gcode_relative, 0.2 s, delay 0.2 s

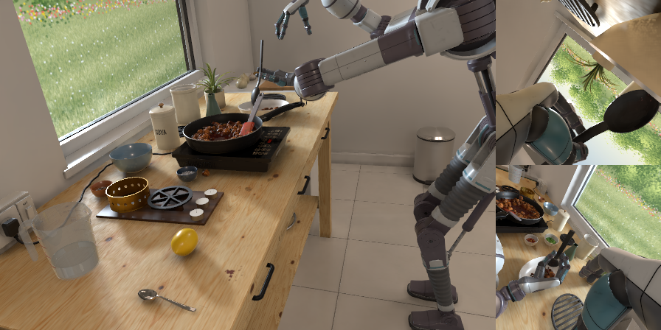R 681 -366 1214, 0 0 -100, 82 58 -1, 119, tips 21 -14 152, 30 130 154, 6 130 155. L 803 -176 1070, 65 66 38, -70 72 -5, 13, tips 21 -38 153, 30 -71 155, 6 -73 155. Base. Camera 260 1503 1461, 33 -84 -43, -94 -32 -10

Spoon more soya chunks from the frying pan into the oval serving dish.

T2 G91 G1 X24.5 Y23.8 Z0.7 A-10.3 B10.0 C-0.8 S0.0
T2 M100 (middle) -0.2 0.5 -1.0
